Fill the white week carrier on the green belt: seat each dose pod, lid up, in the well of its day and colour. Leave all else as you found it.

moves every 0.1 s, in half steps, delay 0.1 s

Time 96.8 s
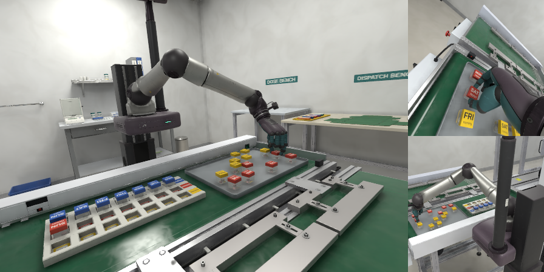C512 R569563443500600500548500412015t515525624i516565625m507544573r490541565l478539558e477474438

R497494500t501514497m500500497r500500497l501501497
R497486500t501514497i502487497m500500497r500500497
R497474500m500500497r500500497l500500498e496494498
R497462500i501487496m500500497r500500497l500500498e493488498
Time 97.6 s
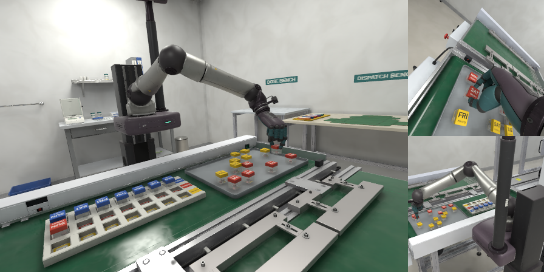C512 R568555442500600500548500412014t515526624i515565625m507544566r490541558l479540553e473469436

R419482450m500500497l500501498e423466462
R396490433500496500500m500501498r499501499l500501499e404466456
R379496424e387466456
R372498420e379468460
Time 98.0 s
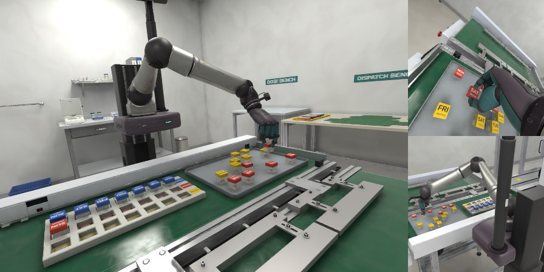C512 R554552433500600500549500413014t515526624i515565625m507545563r490542556l478542551e458463429

R371500419500498500500e376470468
R371498419500496500500e373472477
R371500419e372474486
R371498419e374476495
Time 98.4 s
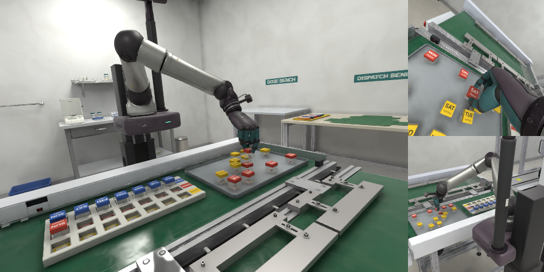C512 R529552416500600500551500414015t515526624i515565625m507545563r490542556l478542551e435458425

R371500419501498501500e377478504
R371500419e378480511
R372500420501496501500e382484518
R372500420
